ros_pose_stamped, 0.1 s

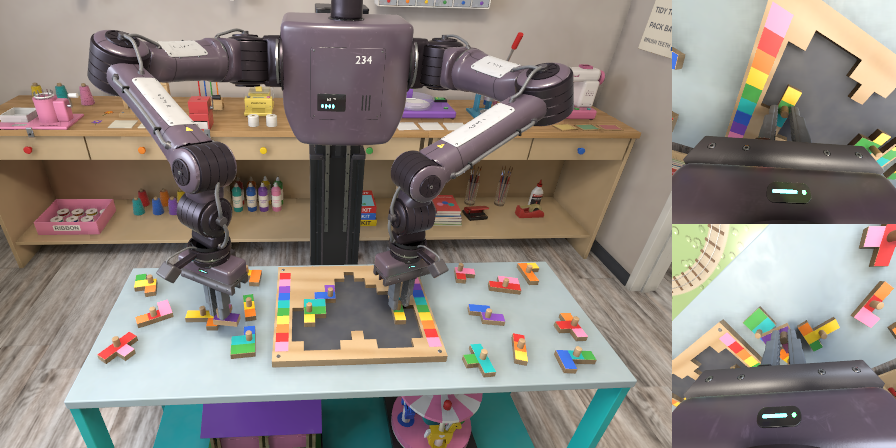R 515 -255 77, 0 0 -100, -50 -87 0, 10. L 457 94 38, 0 -1 -100, 37 -93 0, 17. Base. Camera 1133 -96 651, -84 7 -53, 6 100 3
right_pose: {position: {x: 0.5150, y: -0.2551, z: 0.0773}, orientation: {x: -0.966, y: 0.259, z: -0.002, w: 0.001}}
right_gripper: {position: 0.0105}
left_pose: {position: {x: 0.4573, y: 0.0944, z: 0.0378}, orientation: {x: 0.982, y: 0.187, z: -0.002, w: 0.002}}
left_gripper: {position: 0.0175}
base: {forward: 0.0000, left: 0.0000, turn_left: 0.000}

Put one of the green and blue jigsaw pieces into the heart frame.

right_pose: {position: {x: 0.4968, y: -0.2139, z: 0.0769}, orientation: {x: -0.969, y: 0.246, z: 0.002, w: -0.002}}
right_gripper: {position: 0.0000}
left_pose: {position: {x: 0.4582, y: 0.0955, z: 0.0553}, orientation: {x: 0.982, y: 0.187, z: -0.002, w: 0.003}}
left_gripper: {position: 0.0245}
base: {forward: 0.0001, left: 0.0002, turn_left: 0.000}
